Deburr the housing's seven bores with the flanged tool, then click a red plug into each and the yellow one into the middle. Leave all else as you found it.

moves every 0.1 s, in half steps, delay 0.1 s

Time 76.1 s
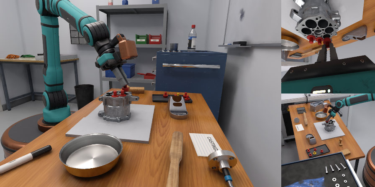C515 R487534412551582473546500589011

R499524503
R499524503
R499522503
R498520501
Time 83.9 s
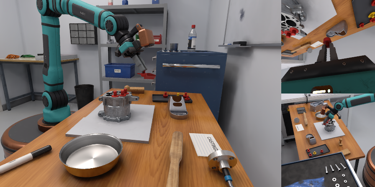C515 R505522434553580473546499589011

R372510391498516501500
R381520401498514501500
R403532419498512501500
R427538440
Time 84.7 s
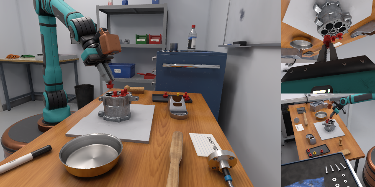C515 R473529406549580466557500582011

hold
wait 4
R498498501
R498500501
R500508503
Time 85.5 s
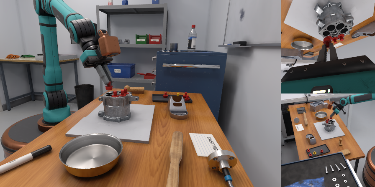C515 R472530406548580466558500582011

R500516503
R499524506
R498526504
R500524503
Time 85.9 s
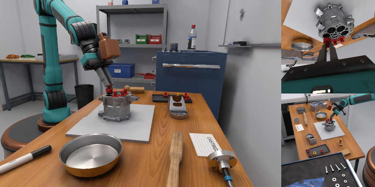C515 R472533406548581466558500582011

R498522501
R498524501
R497524502
R500522503
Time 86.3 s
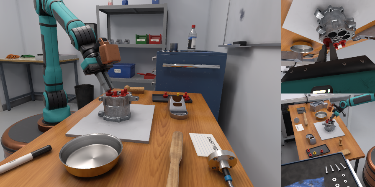C515 R472538406548580466558500582011

R498520501
R500522503
R500526503
hold
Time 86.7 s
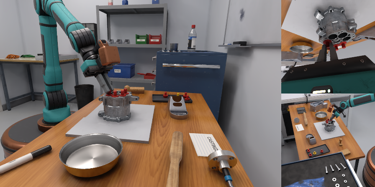C515 R472539406550579465558500582011

hold
R498510501
R498500501
R498498501
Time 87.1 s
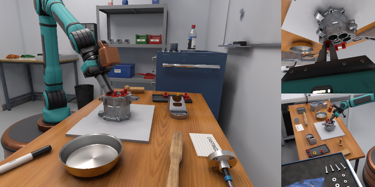C515 R472539406549579465558500582011

hold
hold
hold
R498496501500500500500
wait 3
R498496501500500500510
R498496501500500500507
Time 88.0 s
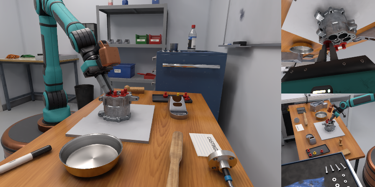C515 R472539406549580465558500582011

hold
hold
R500494503
R500488503
R501478504
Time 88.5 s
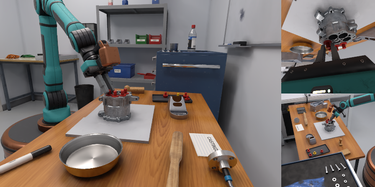C515 R472539406549580466558500582018

R501462504
R508450511
R521444529500496500500
R541450554500494500503
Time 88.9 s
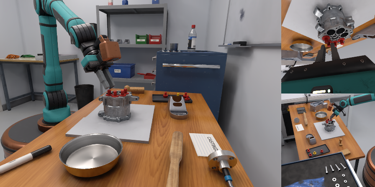C515 R473534407549580466558500582018

R564462584500490500500
R585476609500486500500
R597488627500484500500
R604494635502482499500
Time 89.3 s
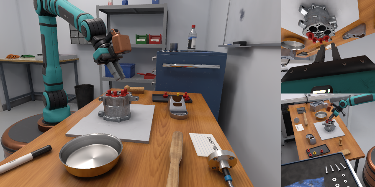C515 R481528417550580468554500584021

R607496641502482499500
R609496643502482499504
R609496643500482500500
R609500644500480500500
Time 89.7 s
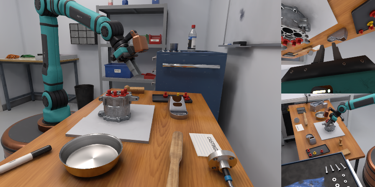C515 R498528438552581473546500589025

R607506641502482499500
R605520637502482499500
R599540629502484499500
R592564620502484499500
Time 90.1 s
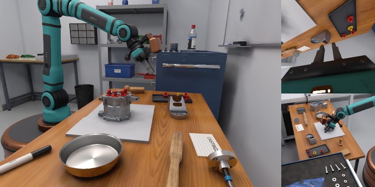C515 R518529463555581478536501593025

R582588608502486499500
R571600593502486499500
R557596576
R543578556501492497500
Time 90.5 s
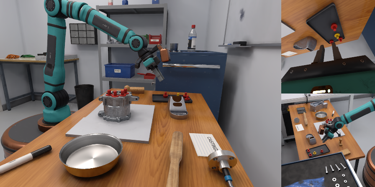C515 R531543480556581483529500596025

R525554536
R512532519
R503516510500498500500
hold
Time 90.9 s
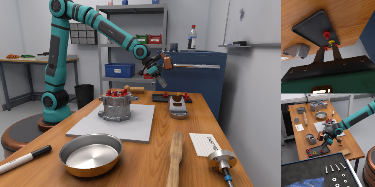C515 R535552486557581484527500596025

hold
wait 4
R502508499
R504520499
R508536498
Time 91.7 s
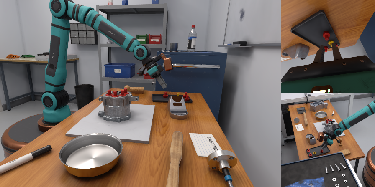C515 R535553486557581485526500596025

R510542497
R508538498
R506528498500500500475
R502514499
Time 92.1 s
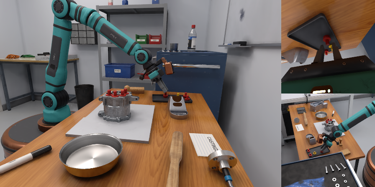C515 R537558485557581485526500596025

R498506501
hold
R498500501
R498490499
